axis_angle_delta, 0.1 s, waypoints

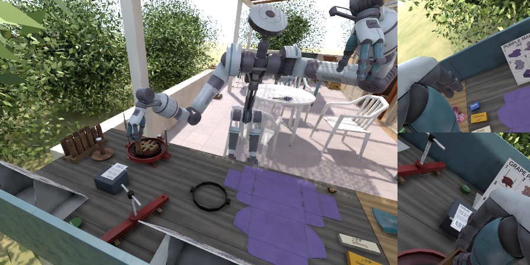R 576 -699 188, 7 -3 -100, 97 -25 7, 6, tips 21 45 153, 30 71 155, 6 71 154. L 693 202 634, 0 0 -100, -100 0 0, 119, tips 21 14 152, 30 -130 154, 6 -130 154. Base. Camera 1426 -255 743, -86 -9 -49, -13 99 4

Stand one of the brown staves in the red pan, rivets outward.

right position: 0.0 0.0 1.1; gripper: 1.3; thumb: 0.0 -0.5 0.0; index: 0.0 0.5 0.0; middle: 0.0 0.5 0.0
left position: 0.0 0.0 0.0; rotation: -0.69 -0.73 -0.03 0.1
base: 0.0 0.0 0.0
